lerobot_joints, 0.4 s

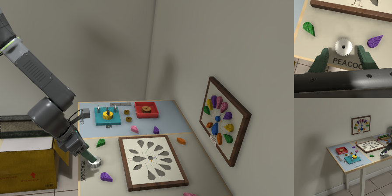R joints 2 41 94 52 25 100, 595 14 57, 48 31 -82, 55 -84 0, 60. Torso joints 410. Camera 771 -696 680, 0 88 -48, 99 5 10
{"j1.pos": 2.2, "j2.pos": 41.1, "j3.pos": 93.6, "j4.pos": 52.4, "j5.pos": 24.8, "j6.pos": 100.2, "grip.pos": 55, "t1.pos": 410.1}

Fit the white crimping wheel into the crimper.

{"j1.pos": 1.6, "j2.pos": 43.9, "j3.pos": 91.9, "j4.pos": 54.9, "j5.pos": 23.9, "j6.pos": 96.9, "grip.pos": 55, "t1.pos": 410.1}
